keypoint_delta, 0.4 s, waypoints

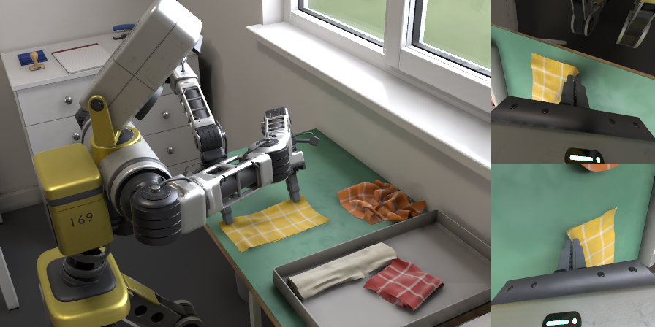R 88 853 1276, 19 91 -38, 39 -42 -82, 2. L -87 854 1191, 18 91 -38, -39 42 82, 2. Base. Camera 875, -3 50 86, 100 5 0

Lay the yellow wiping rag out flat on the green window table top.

R503497493488513525513486474 L504495491487513529511489478 B499500500
